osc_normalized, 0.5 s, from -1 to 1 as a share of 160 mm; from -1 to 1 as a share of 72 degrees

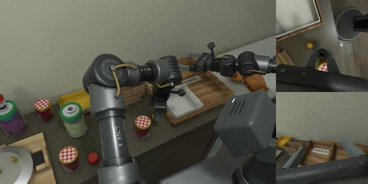R 664 -269 191, 83 45 -34, 47 -88 0, 110. L 469 -26 106, 1 0 -100, -89 46 0, 27. Base. Camera -11 300 855, 62 -29 -73, -40 -92 3

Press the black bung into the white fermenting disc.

[0.000, 0.000, 0.000, 0.000, 0.000, 0.000, -1.00, 0.183, 0.456, 0.466, 0.000, 0.000, 0.289, 0.69, 0.000, 0.000, 0.000]
